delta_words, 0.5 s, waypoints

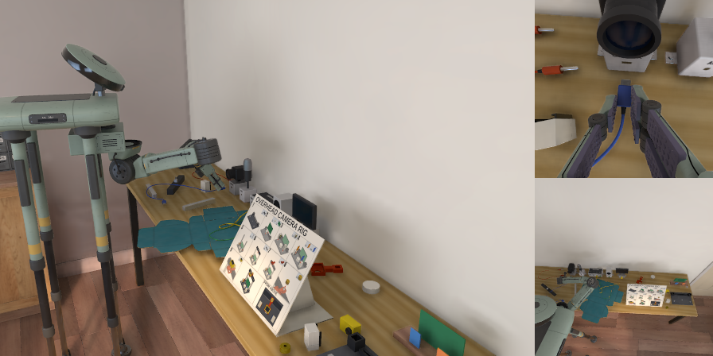R -240 740 2170, 49 82 29, 52 -1 -85, 17. Base. Camera 796, 0 31 95, 100 0 0

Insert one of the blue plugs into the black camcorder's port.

R right 23 down 3 away 13 tipnear 2 tipleft 4 close 17 B500500500
